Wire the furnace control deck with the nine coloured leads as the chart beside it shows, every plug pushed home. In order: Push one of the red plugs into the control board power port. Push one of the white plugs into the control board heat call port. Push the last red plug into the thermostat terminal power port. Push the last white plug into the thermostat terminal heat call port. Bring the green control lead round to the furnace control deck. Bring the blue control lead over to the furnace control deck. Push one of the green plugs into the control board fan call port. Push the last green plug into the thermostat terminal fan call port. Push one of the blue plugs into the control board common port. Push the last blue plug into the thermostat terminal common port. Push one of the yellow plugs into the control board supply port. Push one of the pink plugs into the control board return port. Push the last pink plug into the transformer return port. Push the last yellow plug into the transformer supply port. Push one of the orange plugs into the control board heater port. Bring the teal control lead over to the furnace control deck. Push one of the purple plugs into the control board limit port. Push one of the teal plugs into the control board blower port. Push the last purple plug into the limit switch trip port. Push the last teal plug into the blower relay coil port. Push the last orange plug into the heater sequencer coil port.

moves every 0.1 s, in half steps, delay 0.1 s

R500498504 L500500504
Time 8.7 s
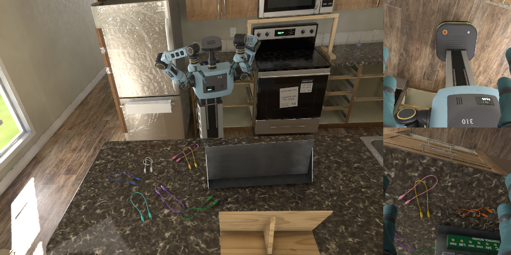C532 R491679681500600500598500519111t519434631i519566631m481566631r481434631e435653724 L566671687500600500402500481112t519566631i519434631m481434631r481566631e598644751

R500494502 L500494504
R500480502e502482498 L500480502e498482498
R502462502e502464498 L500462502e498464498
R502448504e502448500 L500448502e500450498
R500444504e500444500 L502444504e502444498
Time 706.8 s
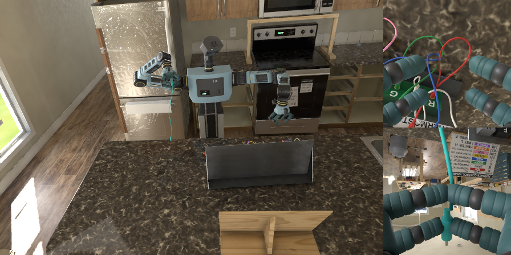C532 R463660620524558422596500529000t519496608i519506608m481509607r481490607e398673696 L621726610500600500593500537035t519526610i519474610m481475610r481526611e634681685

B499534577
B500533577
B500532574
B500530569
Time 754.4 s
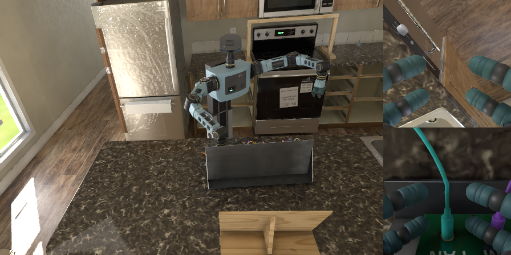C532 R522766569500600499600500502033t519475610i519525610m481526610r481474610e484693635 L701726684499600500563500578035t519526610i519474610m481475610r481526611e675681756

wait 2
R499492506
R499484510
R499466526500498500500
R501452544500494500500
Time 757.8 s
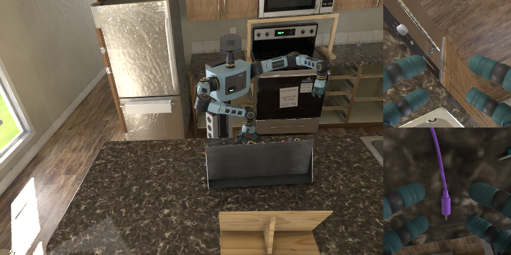C532 R572773630499600497404500529035t519474610i519526610m481526610r481474611e500693631 L701726684499600500563500578035t519526610i519474610m481475610r481526611e675681756

hold
hold
hold
R496500500
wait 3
R498520502t500504499i500496499m500496499r500504499
R500540504498498500500
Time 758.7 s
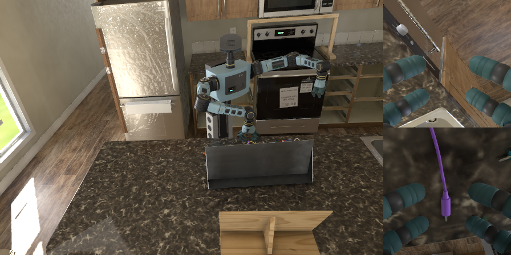C532 R572773630499600497404500529035t519474610i519526610m481526610r481474611e500693631 L701726684499600500563500578035t519526610i519474610m481475610r481526611e675681756

R500554504
R502554504t500505500i500495500m500494499r500503499
R500544504t500505500i500495500r500506499e514512499
R498534502t500505500i500495500m500495500
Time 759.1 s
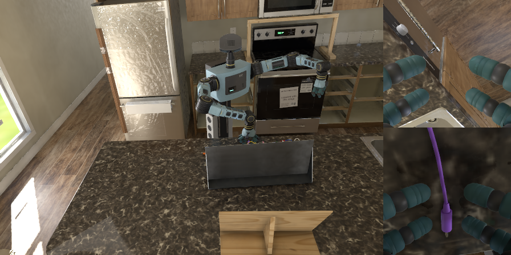C532 R573781630499600497404500528025t519480609i519521609m481521609r481478609e502696631 L701726684499600500563500578035t519526610i519474610m481475610r481526611e675681756

R498520502t500505500i500495500m500495500r500505500
Rt500505500i500495500m500495501r500505501
Rt500505500i500495500m500496501r500504501
R496510500t500505500i500495500m500496501r500504501
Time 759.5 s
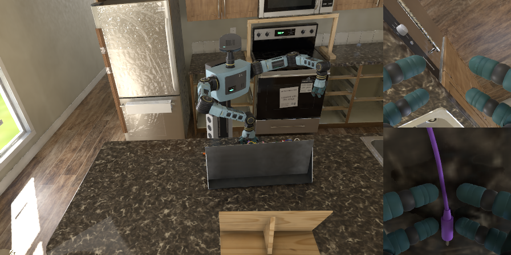C532 R573783630499600497404500528012t519486609i519515609m481514608r481485608e503697631 L701726684500600500563501578035t519526610i519474610m481475610r481526611e675681756

Rt500505500i500495500m500497501r500504501
Rt500504501i500496501m500502502r500501502
Rt500504501i500496501r500498502
Rt500504501i500496501m500502502
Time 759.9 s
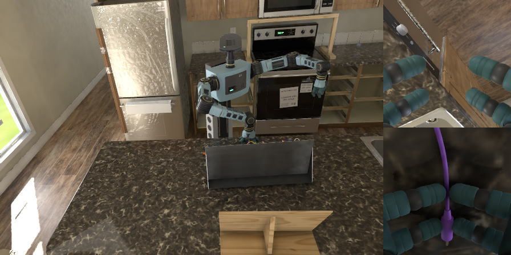C532 R573783630500600497404500528001t519492609i519509608m481512607r481488607e503697631 L701726684499600500563501578035t519526610i519474610m481475610r481526611e675681756

Rt500505501i500496501
Rt500505500i500495500
Rt500500499i500499499m500501501r500500501
Rt500506495i500491493m500492495r500509495
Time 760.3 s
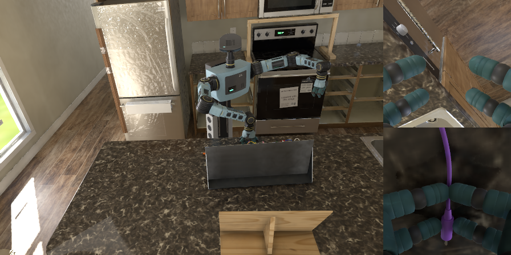C532 R573783630499600496404500528000t519495610i519508610m481513608r481487608e503697631 L701726684499600500563501578035t519526610i519474610m481475610r481526611e675681756

Rt500511490i500483485m500484488r500516488
Rt500514487i500479480m500480483r500520483
Rt500513488i500480481m500482485r500518485
hold
Ri500481482
hold
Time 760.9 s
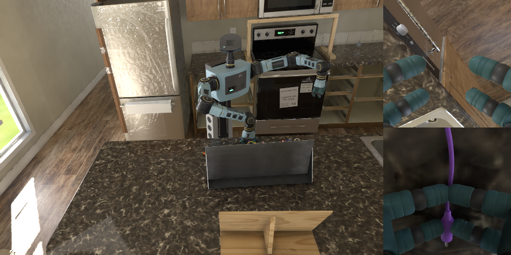C532 R573783630499600497404500528000t519496608i519506608m481510606r481490606e503697631 L701726684499600500563501578035t519526610i519474610m481475610r481526611e675681756

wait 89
R496506500
R494500501
R490488501500504500500
R478466502500510500500
R462442506500520500500
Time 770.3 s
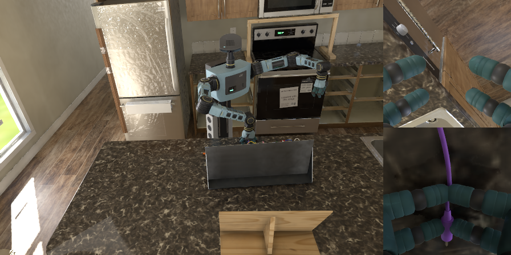C532 R572783630499600497404500529000t519496608i519506608m481510606r481490606e503697631 L701726684499600500563500578035t519526610i519474610m481475610r481526611e675681756

R439416508502534500500
R416402509502548500500
R400394506504566500500
R388394502504580500500
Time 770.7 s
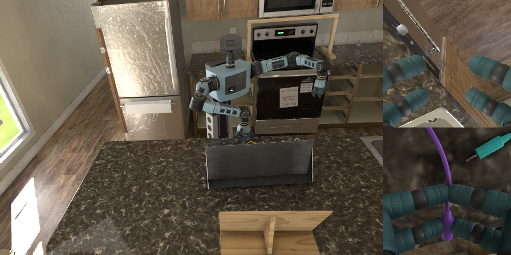C532 R563770631499600497412501547000t519496608i519506608m481510606r481490607e492692632 L701726684499600500563501578035t519526610i519474610m481475610r481526611e675681756

R383396498504594500500
R383398494504604500500
R396406487504610500500
R415412479502612500500
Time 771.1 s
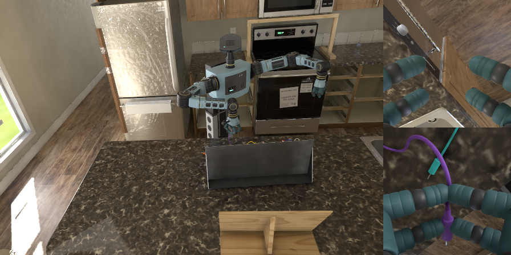C532 R545753630501600499446501584000t519496608i519506608m481510606r481490607e472689641 L701726684499600500563500578035t519526610i519474610m481475610r481526611e675681756

R444422468502614502500e467490528
R473430456502614502500
R496436446502614502500
R512440440500614502500
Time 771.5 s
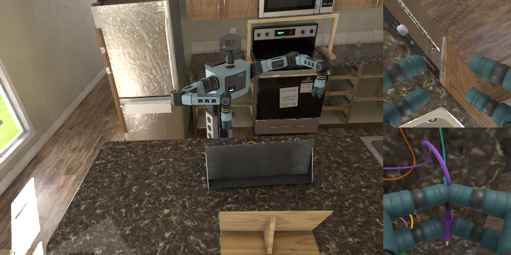C532 R536741625500600500506500600000t519496608i519506607m481510606r481490607e463689647 L701726684500600500563500578035t519526610i519474610m481475610r481526611e675680756

R522446435500614502500
R529452433500614500500e551466471
R536462424498614500500
R546474415498614500500
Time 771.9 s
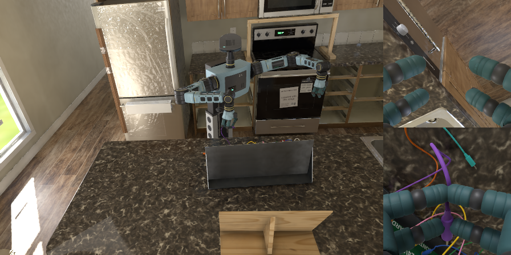C532 R540733614500600501564500577000t519496608i519506607m481510606r481490607e468685643 L701726684500600500563500578035t519526610i519474610m481475610r481526611e675680756

R552490404498610500500
R555506394498604498500
R551518386498588498500
R540526383496570498500
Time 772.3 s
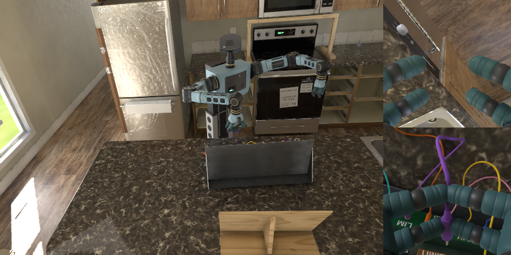C532 R548731598499600501596500527000t519496608i519506607m481510606r481490607e481680638 L701726684500600500563500578035t519526610i519474610m481475610r481526611e675681756

R527528393496546498500
R513528408496526500500
R503524433
R499516456
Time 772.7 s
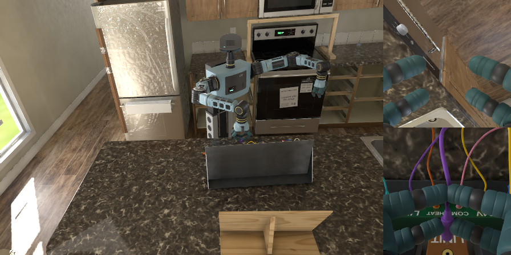C532 R553735581499600502600501501000t519496608i519506607m481510606r481490607e495681633 L701726684500600500563500578035t519526610i519474610m481475610r481526611e675681756

R498508476
hold
R498502498
hold
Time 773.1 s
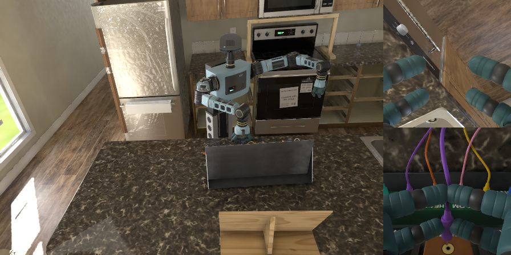C532 R553737577499600501600501500000t519496608i519506607m481510606r481490607e500683632 L701726684500600500563500578035t519526610i519474610m481475610r481526611e675681756

hold
hold
R497498494502496500500
R497498486504494500500
R498500482
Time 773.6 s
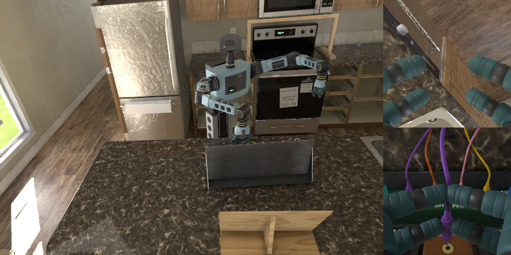C532 R553737576499600501600501501000t519496608i519506607m481510606r481490607e500683632 L701726684499600500563500578035t519526610i519474610m481475610r481526611e675681756

R498504484
R499508486
R499510486
R499506486
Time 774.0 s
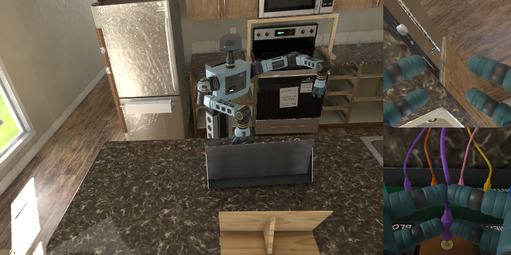C532 R553738573499600502600501503000t519496608i519506607m481510606r481490607e504684632 L701726684499600500563500578035t519526610i519474610m481475610r481526611e675681756

R499500486
R499498486500500500500
R498498484
R498500482
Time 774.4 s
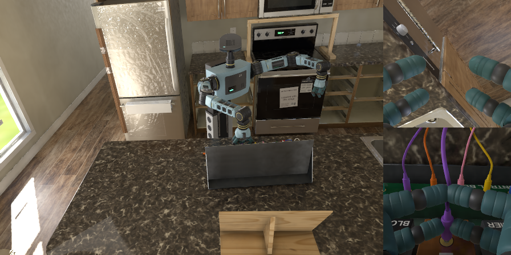C532 R553738571499600502600500503000t519496608i519506607m481510606r481490607e507684631 L701726684499600500563501578035t519526610i519474610m481475610r481526611e675681756

R496500482
R496500480
R496502478
R498504480
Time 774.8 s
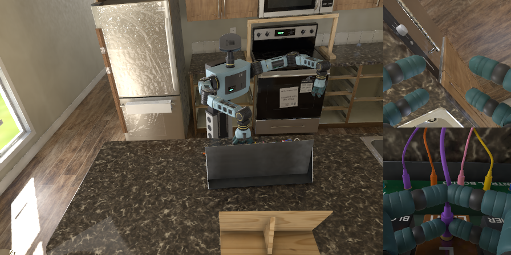C532 R553738569499600502600500503000t519496608i519506607m481509606r481491606e510685631 L701726685499600500563501578035t519526610i519474610m481475610r481526611e675681756

hold
R497504492
R496504498
R496504502
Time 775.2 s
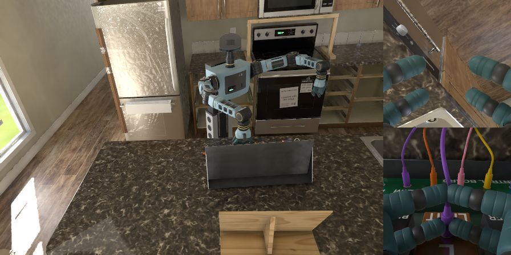C532 R553738569499600502600501503000t519496608i519506607m481509607r481491607e513686631 L701726685499600500563501578035t519526610i519474610m481475610r481526611e675681755

R496504504
hold
hold
hold
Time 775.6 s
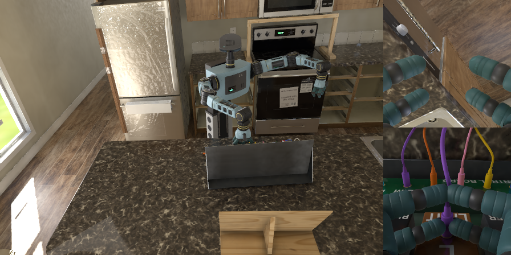C532 R553738569499600501600500503000t519496608i519506607m481509607r481491606e510685631 L701726684499600500563500578035t519526610i519474610m481475610r481526611e675681755

R498502504
hold
hold
R498500502500500500500
hold
hold
hold
R498500502500500500500
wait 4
Rt500509491i500485486m500486488r500514488
R498502504502498500500t500497498i500499496m500498497r500502497
Rt500485502i500515502m500512503r500488503
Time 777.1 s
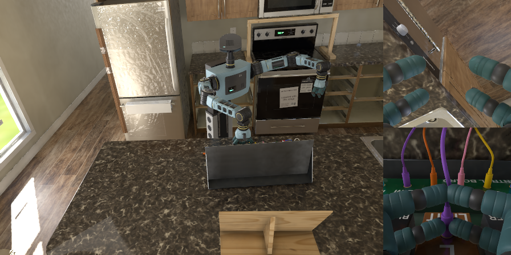C532 R553738569500600501600500502000t519496608i519506607m481509607r481491607e509685631 L701726684499600500563500578035t519526610i519474610m481475610r481526611e675681756

Rt500481503i500520503m500517504r500483504
R498502502502498500500t500482503i500520504m500519504r500481504
Rt500490501i500511502m500511502r500489502
Rm500504500r500496500
